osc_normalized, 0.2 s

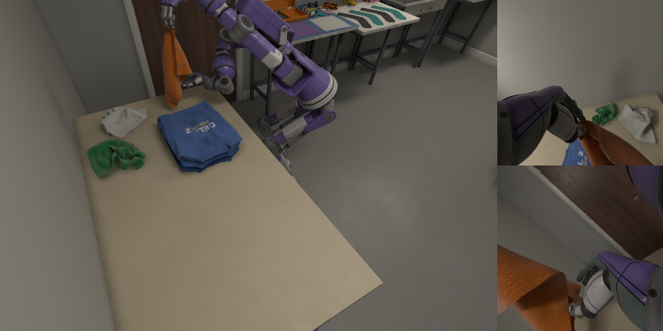R 633 113 929, 97 22 -9, 22 -98 0, 43, tips 15 18 124, 21 76 125, 4 77 125, -13 76 122. L 648 143 1218, 20 24 -95, -58 -75 -31, 2, tips 14 -42 122, 20 -59 125, 4 -60 125, -13 -55 122. Base. Camera 503 1441 1697, -11 -68 -73, -99 14 2

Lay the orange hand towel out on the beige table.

[0.058, 0.009, -0.001, 0.000, 0.000, 0.000, 0.09, 0.000, -0.027, 0.000, 0.000, 0.007, 0.000, 0.000, 0.000, 0.000, 0.000, 0.031, 0.000, 0.000, 0.000, 0.000, 0.000, 0.000, 0.000, 1.00, 0.000, 0.000, 0.000, 0.000, 0.000, 0.000, 0.000, 0.000, 0.000, 0.000, 0.000, 0.000, 0.000, 0.000, 0.000]
